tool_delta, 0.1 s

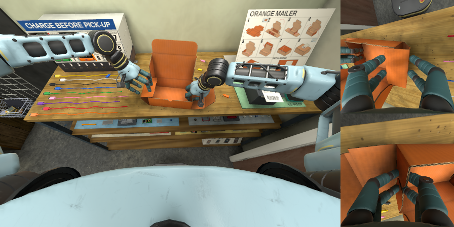R 112 475 363, -19 94 29, -98 -21 6, 0, tips 18 -2 130, 19 11 132, -19 11 131, -19 -2 127. L -122 408 360, 41 91 -1, -91 41 12, 49, tips 18 33 131, 19 -32 131, -19 -32 131, -19 32 131. Base. Camera 1352, 0 88 48, 100 0 0

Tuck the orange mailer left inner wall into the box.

R501497507501501500500t501508497i500481491m500482492r500508497 L500515512493500500501t500500500i500499500m500499500r500501500 B500500500
